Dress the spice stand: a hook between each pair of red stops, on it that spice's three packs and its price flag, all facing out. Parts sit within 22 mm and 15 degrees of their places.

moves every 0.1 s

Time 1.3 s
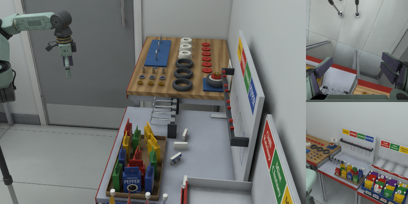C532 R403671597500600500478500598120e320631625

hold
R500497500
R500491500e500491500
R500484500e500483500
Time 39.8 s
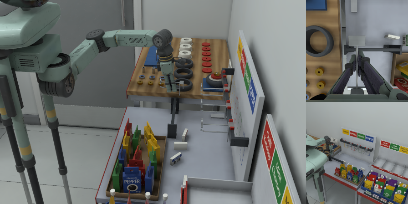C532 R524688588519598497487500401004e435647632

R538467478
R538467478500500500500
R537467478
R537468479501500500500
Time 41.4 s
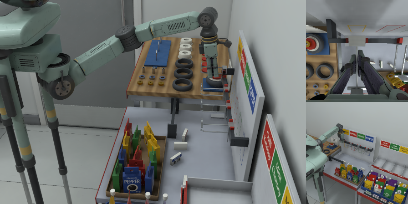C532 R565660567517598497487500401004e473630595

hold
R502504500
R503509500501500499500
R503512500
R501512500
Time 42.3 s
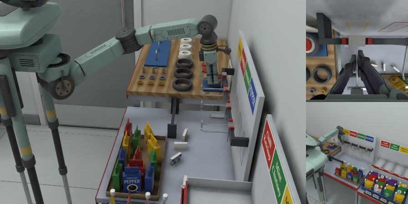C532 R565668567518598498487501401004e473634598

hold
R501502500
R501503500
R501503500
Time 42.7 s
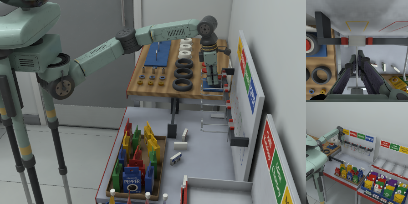C532 R565668567518598498487501401004e473634598

hold
hold
R500501500500500500540
R500501500500500500540
R500501500500500500540
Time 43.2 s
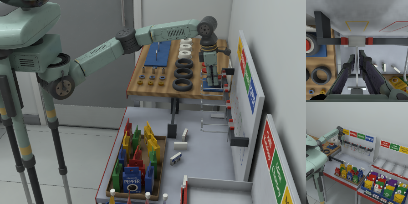C532 R566669567518598498487501401015e473634598

R500500500500500500537
hold
hold
hold
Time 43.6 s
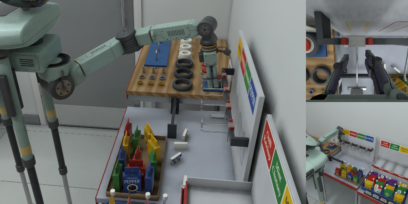C532 R566669567518598498487501401048e473634598

hold
hold
hold
R488501502500500500526
R475501503
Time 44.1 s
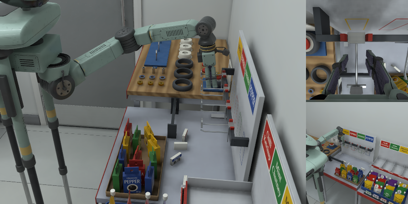C532 R562669568518598499487501401052e472634600

R462500506e475503533
R454499505
R450502501499498501500
R448504494499497501500
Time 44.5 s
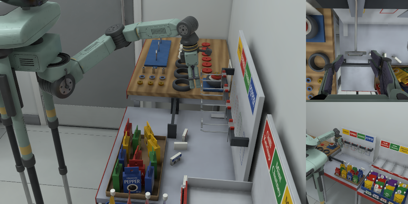C532 R544669569519598498488501401074e460635614

R453509481500494501500
R455513470500491501500
R458515463499490502500
R458515462499489502500
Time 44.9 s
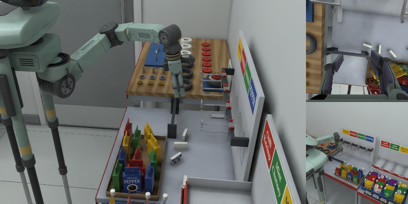C532 R526675557518598500501500400074e453635619

R458515461499489501500
R459515462500489501500
R459515462500490501500
R460515462499490501500
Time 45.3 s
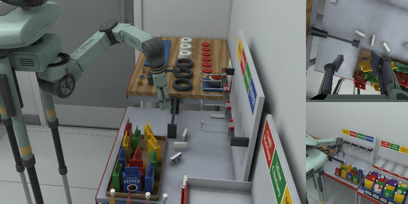C532 R509681541518598504516501401074e453631618

R460515462499490501500
R462516465499490501500
R471519473499492501500e513499488
R482521483499495501500
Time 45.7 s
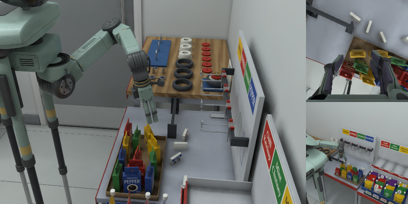C532 R495688529517598505528500404074e458628613

R492516492
R497508497
hold
R501501501
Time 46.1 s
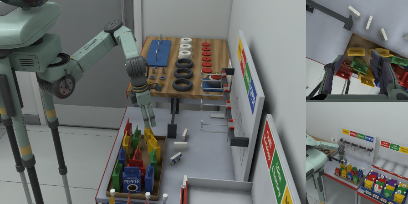C532 R494691528516599505529500404074e459630612

hold
hold
hold
R500508501
R501518502
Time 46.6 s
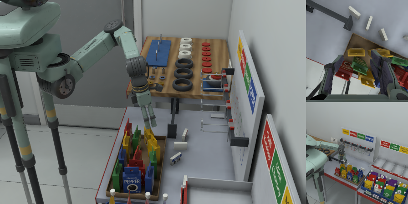C532 R494692528516599505529500404074e459630612

R501528502
R500531500
R499528500
R500522500
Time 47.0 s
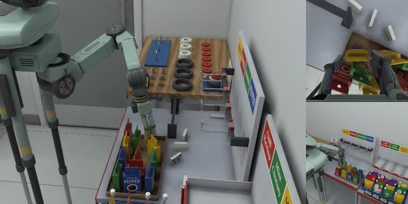C532 R494704528516599505529500404074e461635612

R500512500
hold
hold
R500500500500500500486
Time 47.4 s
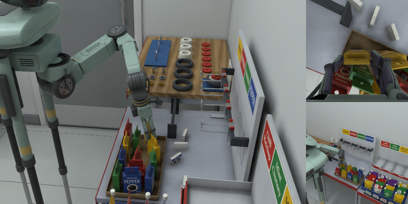C532 R494707528516599505529500404074e462636612

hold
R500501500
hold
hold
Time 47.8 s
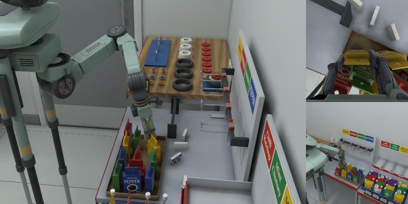C532 R494707528516599505529500404063e462636613

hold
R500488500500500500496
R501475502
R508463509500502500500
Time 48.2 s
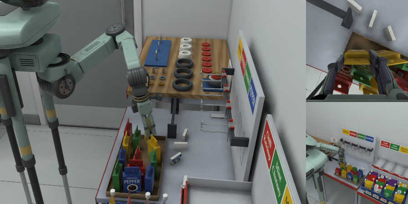C532 R495701529516599504529500404064e461634613

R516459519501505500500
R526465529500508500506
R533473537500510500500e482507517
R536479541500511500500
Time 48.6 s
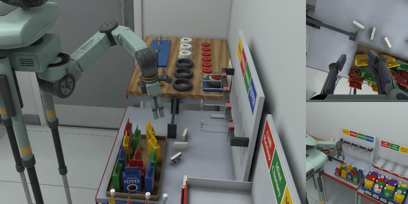C532 R506687541517599502517499401060e453633618

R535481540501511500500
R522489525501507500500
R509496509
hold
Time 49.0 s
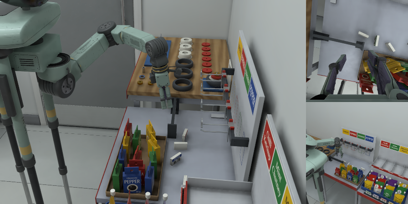C532 R514683550516599501508500400060e450635621

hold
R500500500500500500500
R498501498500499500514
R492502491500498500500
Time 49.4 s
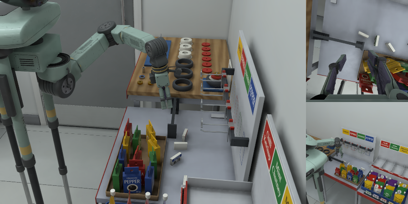C532 R513683549517599502509500400061e450634621

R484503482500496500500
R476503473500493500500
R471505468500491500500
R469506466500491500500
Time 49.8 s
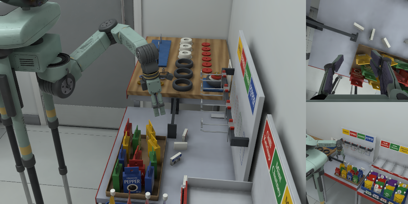C532 R503685538517599503519500402074e453631618

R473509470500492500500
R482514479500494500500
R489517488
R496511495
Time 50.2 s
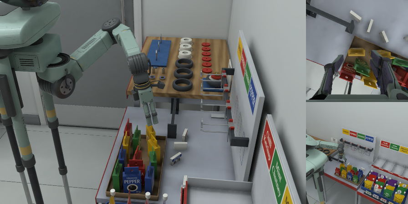C532 R496690530517598505526500404074e457628613

R499505499
R500501500
hold
hold
R500509501
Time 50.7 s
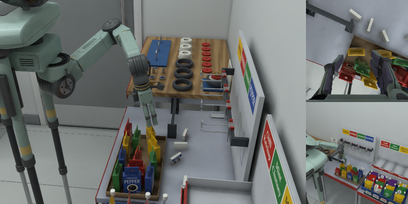C532 R496691530516599505526500403074e457629613

R500519502500499500500
R501528502
R501530501
R500529500
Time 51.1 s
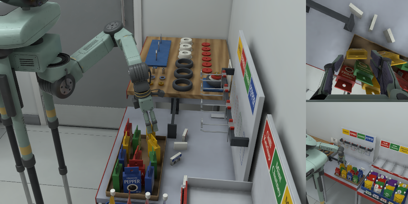C532 R496701531516599505527500404074e459633614

R499522500
R499512500
R500504500
hold
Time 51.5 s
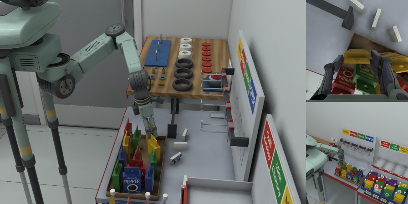C532 R496707531516599505527500404074e460635614

R500500500500500500486
R500500500
hold
hold
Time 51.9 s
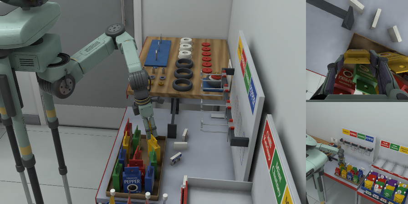C532 R496707531516599505527500404064e460635614

hold
hold
R500489500500500500496
R500475500e496494501
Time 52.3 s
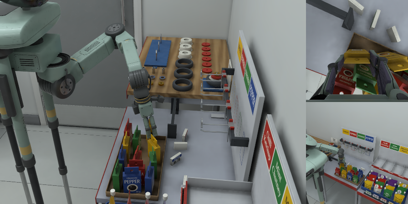C532 R496704531516599505527500404063e459635614

R502460502500501500500e492488502
R506453504
R515455513500504500500
R525463522500506500500
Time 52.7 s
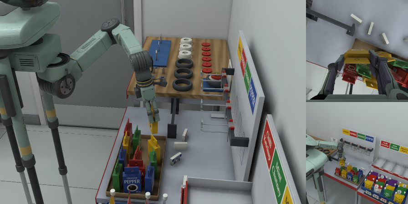C532 R500687534517598504523500403063e456629615

R535473531500509501500
R540483534500510500500
R542488537500511500500
R543488538500511499500
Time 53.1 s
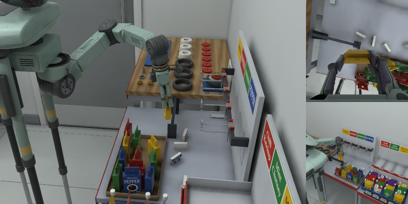C532 R514680546516599501511499401063e452632619

R544488538501511499500
R543489537501510499500
R543489537501510499500
R542489536500510499500
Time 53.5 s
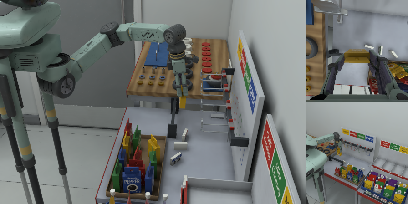C532 R534674564516599498494499400063e454634619

R538492527500509499500
R532495517501506499500
R521498507
R510499501
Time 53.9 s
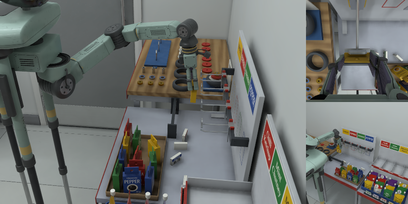C532 R545673570516599498487500401063e459635615

hold
hold
hold
hold
R506498499
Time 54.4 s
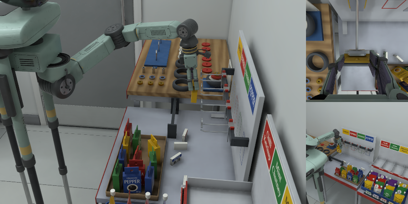C532 R545672570517599498487500401063e459635614

R511496498
R513497497500500499500
R512500498
R513503499
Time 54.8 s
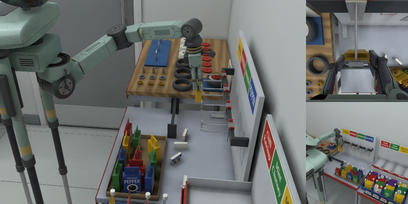C532 R551672569517598498487500401063e462635611

R514505499
R518504498
R522501497
R524499496
